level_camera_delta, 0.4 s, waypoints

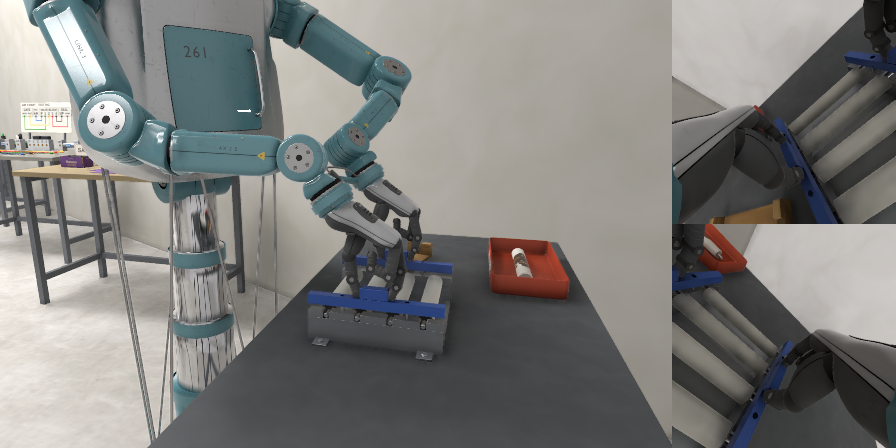R 57 267 676, 0 100 -2, 96 0 -28, 24, tips 17 20 124, 17 72 125, 6 45 63. L 114 266 873, 0 100 -2, -96 0 29, 24, tips 15 -19 124, 15 -73 125, 7 -44 63. Base. Camera 359, 0 24 97, 100 0 0

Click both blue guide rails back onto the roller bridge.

R500510500500500500485t503528492i501472491m500500500 L500509500500500500485t501484497i502515497m500500501 B500500500
